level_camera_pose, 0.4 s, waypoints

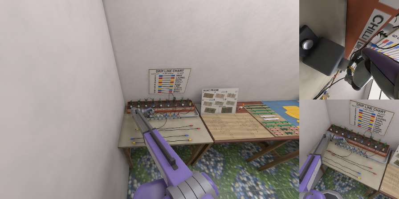R 57 834 716, 84 32 -44, 46 2 89, 0, tips 15 37 105, 19 58 104, 7 33 70, -8 29 63, -17 31 56. Base. Camera 893, 0 65 76, 100 0 0
R514709429584532456546502589000t500500500i500500500m500500500r500500500l500500500 B500500500

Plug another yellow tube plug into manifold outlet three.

R514708429584531456546502589000t505512490i502490494m500499499r500499498l501500499
